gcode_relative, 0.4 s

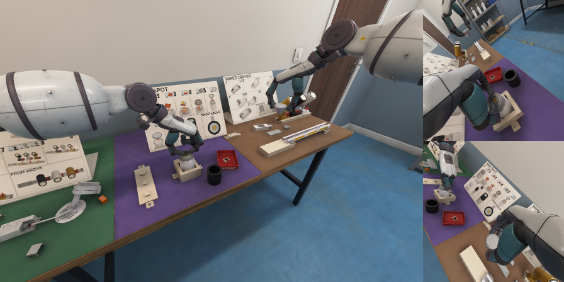R 801 -402 1036, 0 -1 -100, 72 70 -1, 41, tips 21 27 153, 33 88 154, 9 88 154. L 730 -4 898, 1 1 -100, -20 98 0, 10, tips 25 -36 134, 26 -77 136, 9 -56 79. Base. Camera 262 -15 1261, 82 -15 -56, -18 -98 0

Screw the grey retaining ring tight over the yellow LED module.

T1 G91 G1 X0.0 Y0.0 Z0.0 A0.0 B0.0 C0.0 S26.7
T2 G91 G1 X-2.2 Y-2.1 Z0.3 A-0.2 B0.1 C-37.1 S0.0
